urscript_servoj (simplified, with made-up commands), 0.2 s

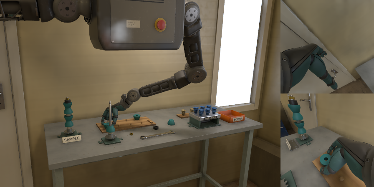R joints 16 32 -69 93 35 -25 35, 346 19 36, -25 43 -87, 87 49 0, 37, tips 15 11 124, 15 83 126, 6 44 74, -10 40 67. L joints 18 85 14 115 83 -88 24, 456 444 598, 0 0 -100, -100 0 0, 96, tips 15 12 123, 21 -106 124, 4 -106 125, -13 -107 122. Torso joints 564. Base. Camera -863 361 509, 89 -40 -23, -41 -91 1
right: servoj([0.2869, 0.5621, -1.1958, 1.6150, 0.6043, -0.4311, 0.6178])
right: rq_move(158)
right: set_thumb([0.015, 0.011, 0.124])
right: set_index([0.015, 0.083, 0.126])
right: set_middle([0.006, 0.044, 0.074])
right: set_ring([-0.010, 0.040, 0.067])
left: servoj([0.3224, 1.4780, 0.2437, 2.0088, 1.4564, -1.5353, 0.4137])
left: rq_move(0)
left: set_thumb([0.015, 0.012, 0.123])
left: set_index([0.021, -0.106, 0.124])
left: set_middle([0.004, -0.106, 0.125])
left: set_ring([-0.013, -0.107, 0.122])
set_torso([0.564])
set_base([0.000, 0.000, 0.0000])

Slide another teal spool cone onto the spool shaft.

right: servoj([0.2862, 0.5625, -1.1951, 1.6159, 0.6040, -0.4318, 0.6187])
right: rq_move(168)
right: set_thumb([0.015, 0.016, 0.124])
right: set_index([0.015, 0.079, 0.126])
set_base([0.000, 0.000, 0.0001])
